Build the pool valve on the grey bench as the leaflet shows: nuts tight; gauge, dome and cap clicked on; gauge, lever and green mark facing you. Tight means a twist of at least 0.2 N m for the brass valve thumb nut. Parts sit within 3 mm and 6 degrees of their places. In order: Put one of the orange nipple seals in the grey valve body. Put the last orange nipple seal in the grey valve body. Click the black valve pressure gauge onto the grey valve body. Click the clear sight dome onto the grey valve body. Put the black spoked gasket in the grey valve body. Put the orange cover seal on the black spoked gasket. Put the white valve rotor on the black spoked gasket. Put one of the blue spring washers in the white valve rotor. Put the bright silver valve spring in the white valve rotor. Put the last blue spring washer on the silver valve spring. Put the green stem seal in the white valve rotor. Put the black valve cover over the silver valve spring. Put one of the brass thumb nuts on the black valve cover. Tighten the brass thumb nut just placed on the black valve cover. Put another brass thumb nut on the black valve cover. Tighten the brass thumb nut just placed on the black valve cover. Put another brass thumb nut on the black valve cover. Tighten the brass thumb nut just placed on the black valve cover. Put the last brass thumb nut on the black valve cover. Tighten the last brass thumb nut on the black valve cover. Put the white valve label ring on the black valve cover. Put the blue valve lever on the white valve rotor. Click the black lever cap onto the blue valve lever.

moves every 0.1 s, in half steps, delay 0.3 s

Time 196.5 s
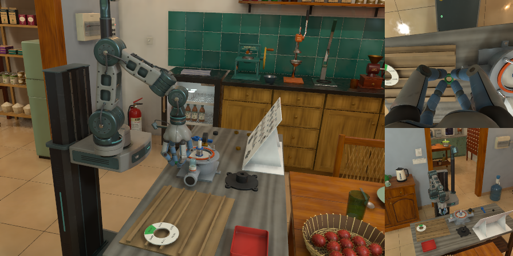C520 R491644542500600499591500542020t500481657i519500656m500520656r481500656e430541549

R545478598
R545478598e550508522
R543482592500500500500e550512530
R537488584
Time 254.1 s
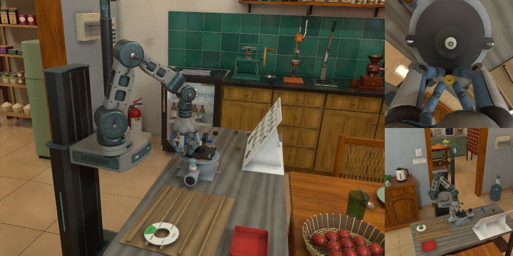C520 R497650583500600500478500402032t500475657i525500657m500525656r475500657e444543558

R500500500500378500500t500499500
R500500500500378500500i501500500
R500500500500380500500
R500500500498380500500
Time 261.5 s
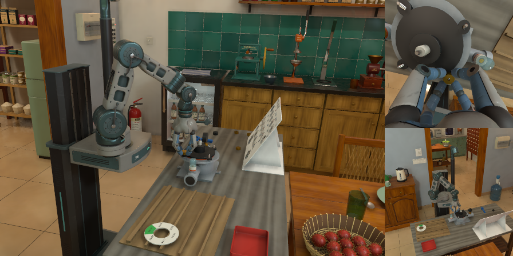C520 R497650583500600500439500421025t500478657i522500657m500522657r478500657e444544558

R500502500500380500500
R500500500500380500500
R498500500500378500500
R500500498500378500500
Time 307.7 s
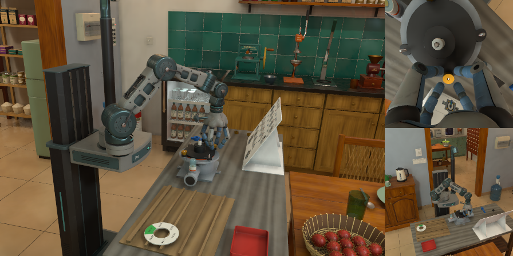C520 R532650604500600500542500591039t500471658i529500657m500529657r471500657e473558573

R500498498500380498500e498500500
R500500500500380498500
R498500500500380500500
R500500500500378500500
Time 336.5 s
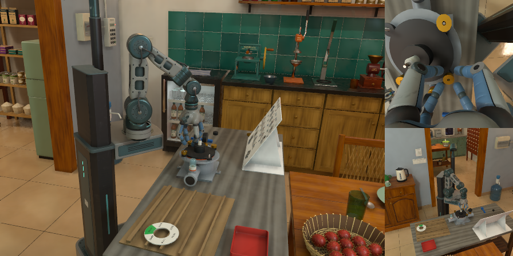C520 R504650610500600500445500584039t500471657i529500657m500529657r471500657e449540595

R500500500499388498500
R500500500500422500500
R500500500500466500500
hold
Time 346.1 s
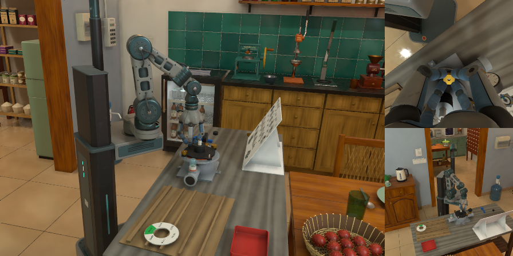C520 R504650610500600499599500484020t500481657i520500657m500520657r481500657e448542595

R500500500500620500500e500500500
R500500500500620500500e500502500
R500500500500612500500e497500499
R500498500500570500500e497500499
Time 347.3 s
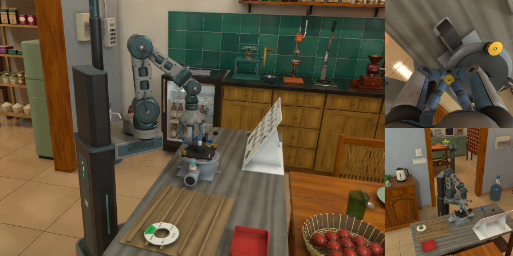C520 R504650610500600500488500401020t500481657i520500657m500520657r481500657e449541595

hold
R500498500500498500500t500504499i495500498m500494498r504500499
R500498500500488500500t500501500i499500500m500500499r501500500
R500498500500448500500t500498500i502500500m500502500r498500500
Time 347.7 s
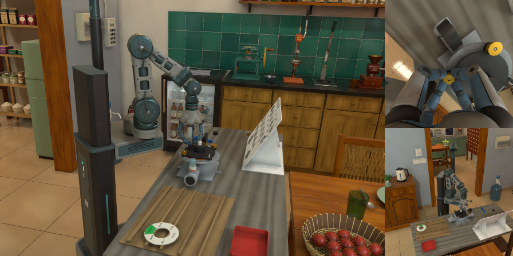C520 R504650610500600500488500401020t500481657i520500657m500520657r481500657e449541595

R500500500500406500500t500496500i504500500m500504500r496500500
R500500500500386500500t500491499i508500499m500508500r491500499
R500500500500380500500t500490499i509500499m500509499r490500499
R501500502500380500500t500494500i505500500m500505500r494500500
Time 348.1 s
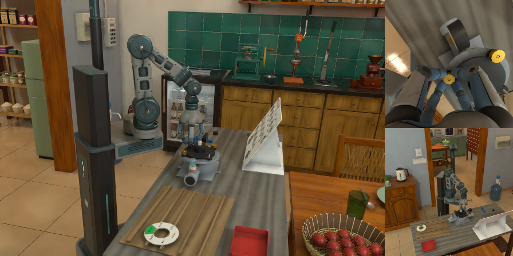C520 R504650610500600500514500401024t500479658i522500658m500522657r479500658e449541595

R501500502500380500500t500499500r498500500
R500500500500380500500
R500500500500380500500
R500500500500382500500
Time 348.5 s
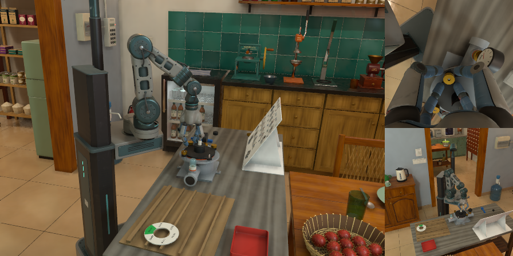C520 R504650611500600500585500447041t500470657i530500657m500529657r470500657e449541595

R500500500500382500500
R500500500500380500500
R500500500500380500500
R500500500500382500500
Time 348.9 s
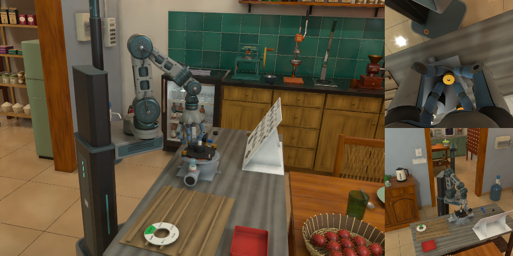C520 R504650610500600500595500532039t500471657i529500657m500529657r471500657e449541595

R500500500499382498500
R500500500499380498500
R498500501500380500500
R500500500500380500500
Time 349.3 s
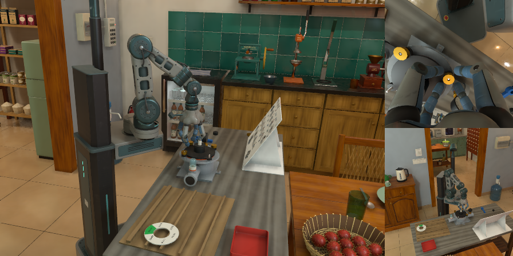C520 R504650610500600500536500593039t500471657i529500658m500529657r471500657e449541595

R500500500500382500500
R500500500500382500500
R500500500499380498500
R500500500499380498500
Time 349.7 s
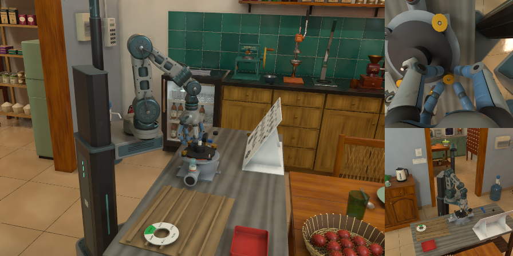C520 R504650610500600501451500587039t500471657i529500658m500529657r471500657e449541595

R500500500500388500500
R500500500500430500500
R500500500500474500500
hold
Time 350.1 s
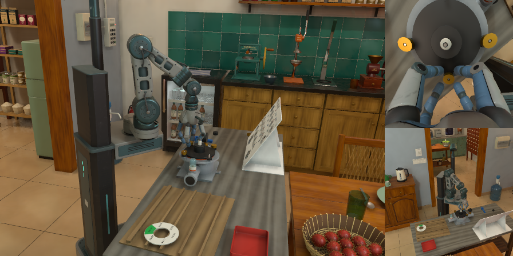C520 R504650610500600500404500528039t500471657i529500658m500529657r471500657e449541595

hold
hold
Rt500512500i488500500m500488500r511500500
hold
Ri489500500r511500501
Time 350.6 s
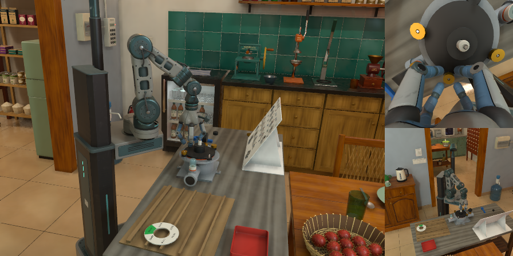C520 R504650610500600500400500497039t500471657i529500657m500529657r471500657e449541595

R500498500500510500500t500502499i496500498m500497498r503500499
R500500500500550500500t500505496i492500495m500492495r506500496
R500500500500592500500t500508495i488500493m500489493r510500494
R500500500500614500500t500506496i490500494m500491495r508500495
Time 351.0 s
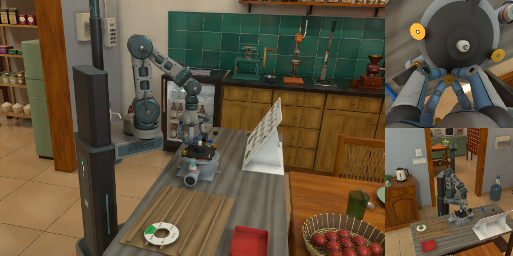C520 R504650610500600500400500497022t500480658i521500658m500520658r479500658e449541595

R500498500500620500500t500507496i489500494m500490495r508500495
R498498501500622500500i488500494m500489495r510500495
R500498500500620500500t500508497
R500496500500620500500m500488494e497502507
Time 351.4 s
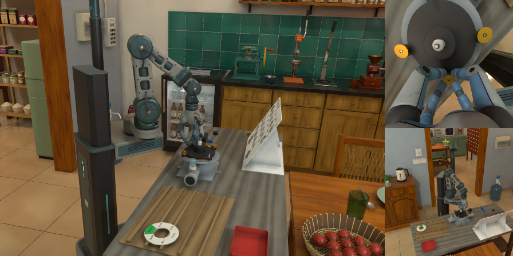C520 R504650610500600500414500551020t500480657i520500657m500520656r480500656e449541595

R501496502500620500500e497502507
R501496502500620500500t500508496e495502508
R498496501500620500500e497502507
R500498500500620500500e498500508
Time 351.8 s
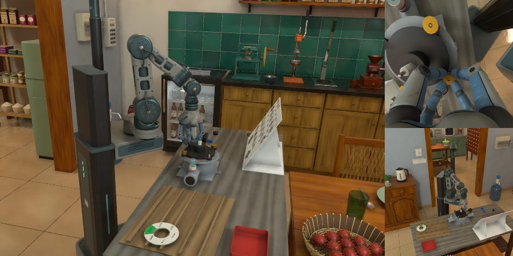C520 R504650610501600500474500597020t500480656i520500656m500519656r480500656e449541595

R501498502500620500500e496500509
R501496502500620500500e494502510
R501496502502620499500e494502510
R499496503502620499500e503492498
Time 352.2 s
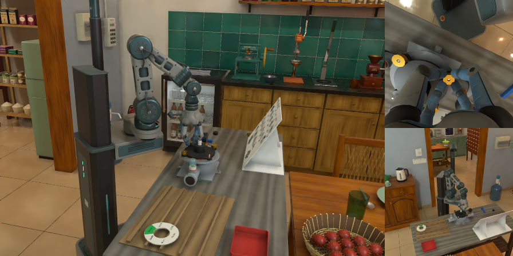C520 R504650610500600499567500574020t500480656i520500656m500519656r480500656e449541595

R499496503500620500500e503494501
R501496502500620500500e502498499
R501496502500620500500e494502501
R499496503501618497500i488499494r511499494e497500499
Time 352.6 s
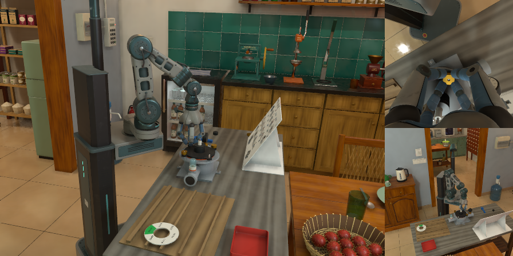C520 R504650610500600500600500495020t500480656i520500656m500519656r480500656e449541595

R501498502500618500500e496500500
R501496502502620499500e497500499
R501496502500612500500e497500499
R501496502500572500500e497498499
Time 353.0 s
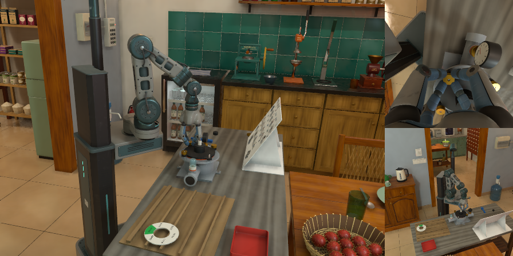C520 R504650610500600499560500420020t500481656i519500656m500519656r480500656e450541595

Re497500499
Re496500498
Re495500499
Re497498499
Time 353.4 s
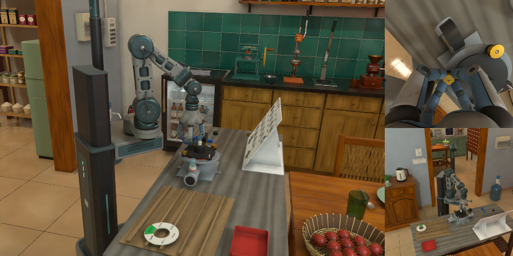C520 R504650610499600500490500400020t500481656i519500656m500520656r480500656e450541595

Re497498499
hold
hold
Rt500504498i494499497m500494497r506499497
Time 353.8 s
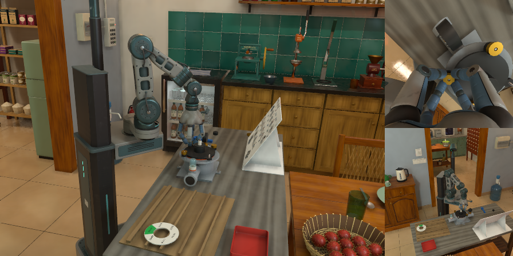C520 R504650610499600500488500401020t500481656i519500656m500520656r480500656e450541595

R501496502500488500500t500499500i501500500m500499500r501500500
R501496502500446500500t500498500i502500500m500502500r498500500
R501496502502404499500t500496500i504500500m500504500r496500500
R501498502500382500500t500493500i507500500m500506500r493500500
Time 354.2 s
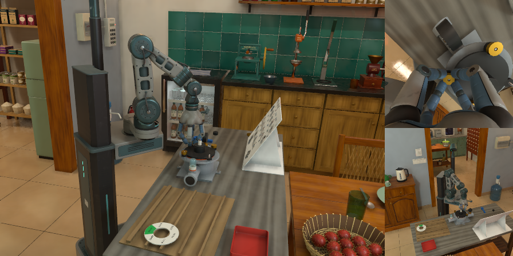C520 R504650610499600500488500401020t500481656i520500657m500520656r480500656e450541595

R500500500500380500500i507500501m500507500r492500501
R500500500500380500500t500495501m500505501
R499500498500380500500r498500501
R499500498500380500500
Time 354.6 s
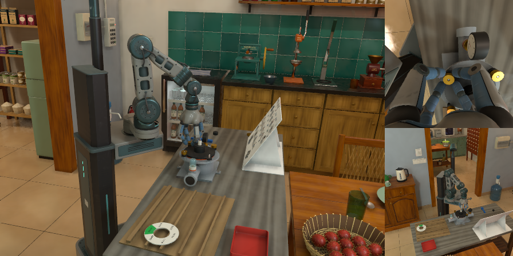C520 R504650611500600500555500416031t500475656i525500657m500525657r475500656e449541595

R500500500500382500500
R500500500500382500500
R500500500498380501500
R500500500498380501500
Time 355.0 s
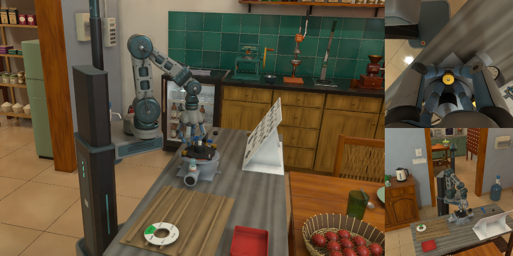C520 R504650611500600500598500478039t500472657i528500658m500529658r471500657e449541595

R500500500500380500500
R500500500500382500500
R500500500500382500500
R501500502500380500500
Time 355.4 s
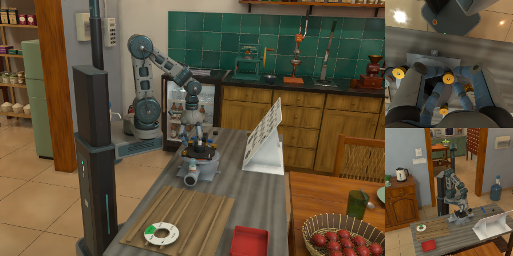C520 R504650611500600500572500570039t500471657i528500658m500529658r471500657e449541595

R500500500500380500500
R498500501500380500500
R500500500499382498500
R500498500499382498500
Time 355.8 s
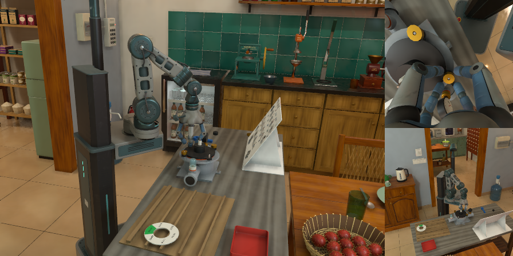C520 R504650611500600500492500600039t500471657i528500658m500529658r471500657e449541595

R500498500500380500500
R500500500500380500500
R500500500500388500500
R500500500500430500500
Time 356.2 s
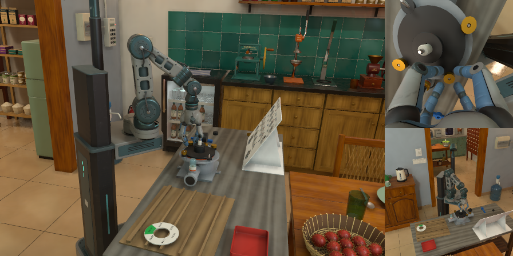C520 R504650611500600500418500558039t500471657i528500658m500529658r471500657e449541595

R500500500500474500500
hold
hold
Rt500505500i494500500m500493500r506500500
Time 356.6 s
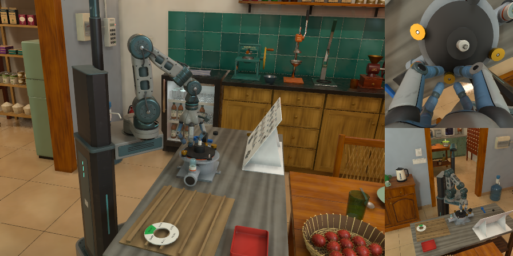C520 R504650611500600500400500497039t500471657i528500658m500529658r471500657e449541595

Rt500503500i498500499m500497499r502500499
Rt500504498i492500497m500492497r507500497
R500500500500510500500t500505500i495500500m500494500r505500500
R500500500500550500500t500504501i497500501m500496501r506500501
R500500500500592500500t500502501i498500501m500498501r501500501
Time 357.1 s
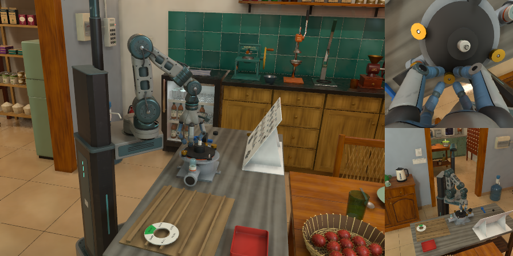C520 R504650611500600500400500497032t500474657i526500658m500526658r474500657e449541595

R500500500500614500500t500504500i503500500m500502500r503500500
R500500500500620500500t500502499i496500498m500495498r503500499
R500500500500620500500t500506497i490500495m500489495r509500496
R498500501500620500500t500509496i483500493m500483493r514500494
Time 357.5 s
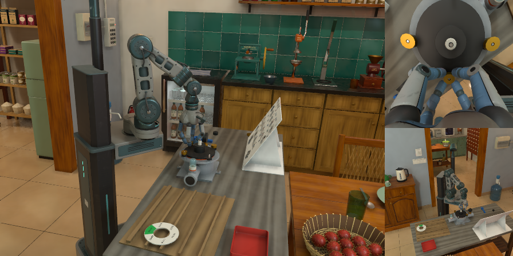C520 R504650611500600500405500531025t500478658i523500658m500522658r479500657e449541595

R498500501500620500500t500510495i483500493m500484493r514500493e498502504
R498500501500620500500e497502507
R498500501501620502500m500486493e497502507
R498500501501620502500e498502508
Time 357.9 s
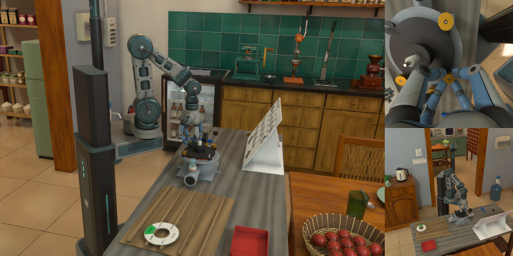C520 R505650611500600500453500588022t500479657i522500657m500521657r480500657e449541595

R498500501500620500500i485500493e498500508
R498500501500620500500e498498508
R498500501500620500500e496500509
R499500503500620500500e496502509
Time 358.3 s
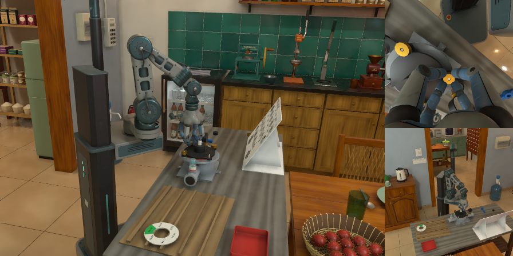C520 R504650610500600500549500587021t500480657i521500657m500520657r481500657e449541595

R498500504500618500500e495502512
R499500503500618500500e506492499
R499500503500620500500e504494502
R499500503502620499500e503496501
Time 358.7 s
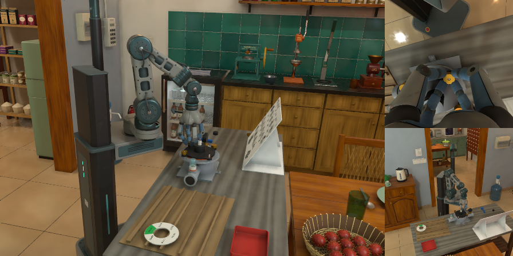C520 R504650610500600500596500528021t500480657i521500657m500520657r481500657e449542595

R499500503502620499500e498500501
R499498503502620499500e500498500
R501500502500620500500e501500502
R501500502500612500500e502500499
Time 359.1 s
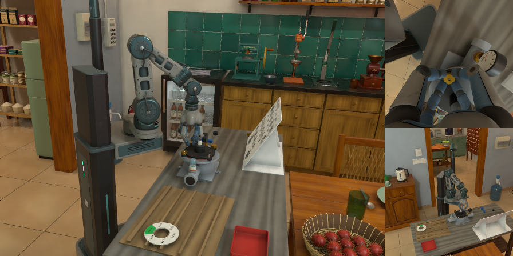C520 R504650610500600499583500444021t500480657i521500657m500520657r481500657e449541595

R501500502500570500500e498502501
R501500502500526500500e500500500
Rt500507497i487500494m501488494r511500495e498500501
Rt500506498i488500495m501489495r509500496e500498500
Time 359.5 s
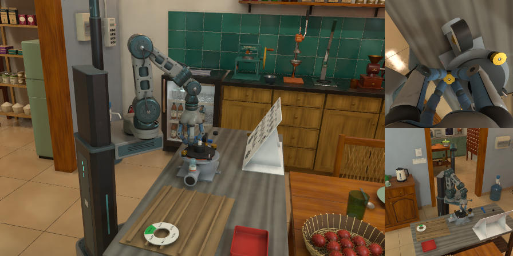C520 R504650610500600500500500400021t500480657i521500657m500520657r481500657e449541595

Rt500507497i487500494m501487494r511500495e500500500
Rt500508496i485500493m501486493r513500494e500500500
Rt500509496m501485493r513500493
Ri484500492m501485493
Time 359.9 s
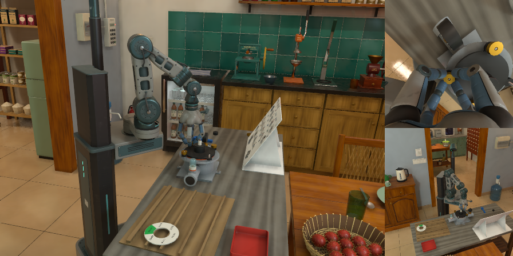C520 R504650610500600500489500401022t500480657i521500657m500520657r481500657e449541595

Rt500504499i492500497m500492497r507500497
R501500502502496499500t500499500i501500500m500501500r500500501
R501498502502470499500t500498500i502500500m500502500r498500500
R500500500500424500500t500496500i504500500m500504500r496500500
R502500499500392500500t500493500i507500500m500507500r492500500
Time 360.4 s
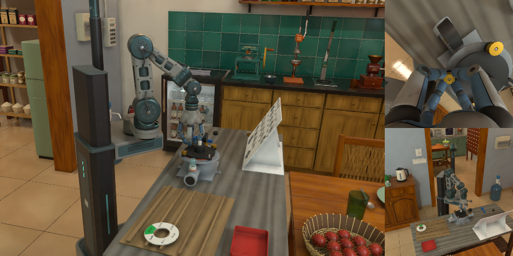C520 R504650610500600500489500401022t500480657i521500657m500520657r481500657e449541595

R500500500500382500500i506500500r492500500
R500500500500382500500t500495500
R500500500500380500500
R500500500500380500500r499500500
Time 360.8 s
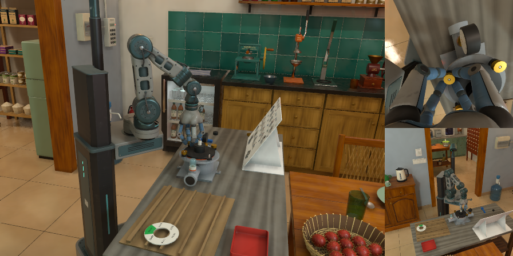C520 R504650611500600500526500403027t500477657i524500657m500523658r478500657e449541595

R500500500498382501500
R500500500498382501500
R500500500500380500500
R500500500500380500500
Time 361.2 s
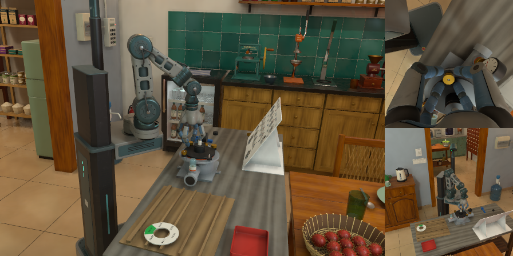C520 R504650611500600500591500458039t500471657i529500657m500529658r471500657e449541595

R500500500500382500500
R500500500500382500500
R500500500500380500500
R500500500500380500500
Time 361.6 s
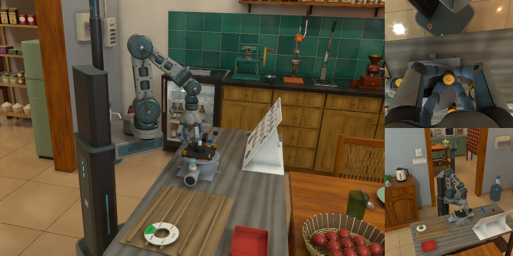C520 R504650610500600500590500543039t500471657i529500657m500529658r471500657e449541595

R500500500500380500500
R500500500499382498500
R500500500499382498500
R500500500500380500500
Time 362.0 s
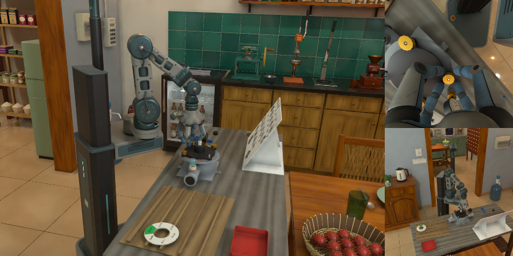C520 R504650610500600500514500599039t500471657i529500657m500529658r471500657e449541595

R500500500500380500500
R500500500500382500500
R498500501500382500500
R500500500500406500500
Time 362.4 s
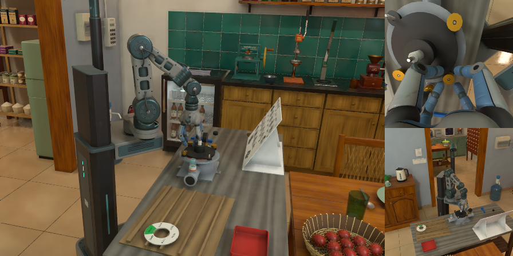C520 R504650610500600500433500574039t500471657i529500657m500529658r471500657e449541595

R500500500500452500500
hold
hold
hold
